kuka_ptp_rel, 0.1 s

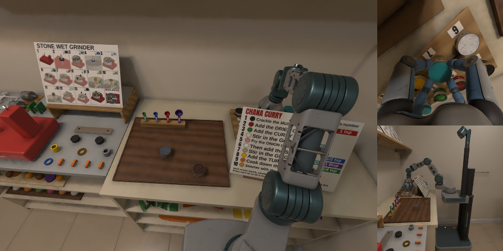R joints 29 -19 28 95 0 51 -17, 645 -153 941, 12 -2 -99, 98 13 11, 52, tips 0 -35 157, 35 0 157, 0 36 157, -36 0 157. Torso joints 597. Base. Head 5 48. Camera 18 170 1567, 67 6 -74, 9 -100 0

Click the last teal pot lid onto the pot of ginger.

PTP_REL {A1 -0.58, A2 0.67, A3 1.87, A4 -3.00, A5 0.09, A6 3.15, A7 -0.20}
GRIP(37.2)
